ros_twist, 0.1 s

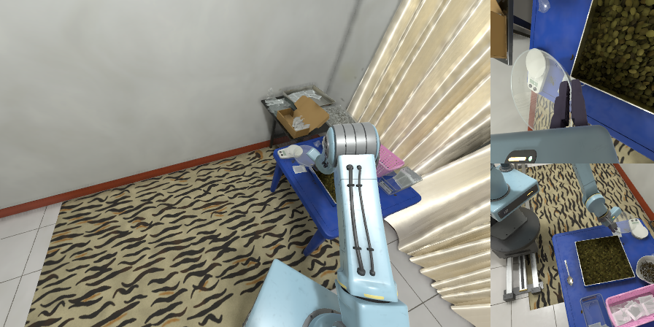R 706 203 106, 63 16 -76, -21 -91 -37, 4. Base. Camera 7 223 812, 56 32 -77, 50 -87 0

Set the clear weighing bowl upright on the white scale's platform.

twist: {linear: {x: 0.122, y: 0.119, z: -0.046}, angular: {x: 0.00, y: 0.05, z: -0.12}}
gripper: {position: 0.000}
cmd_vel: {linear: {x: 0.000, y: 0.000}, angular: {z: 0.00}}
